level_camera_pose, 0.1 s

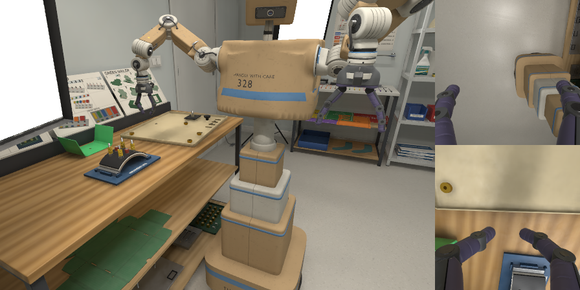R -368 323 1248, 1 100 0, 94 -1 -35, 32, tips 0 -24 146, 0 24 147. L 341 201 625, 0 100 0, -90 0 44, 126, tips 0 75 146, 0 -74 147. Base. Camera 485, -1 38 93, 100 2 0
R408581562501600500594499465032t500500500i500500500 L585550406500600500410500544126t500500500i500500500 B500500500

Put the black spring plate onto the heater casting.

R408581562501600500594500465032 B479500500
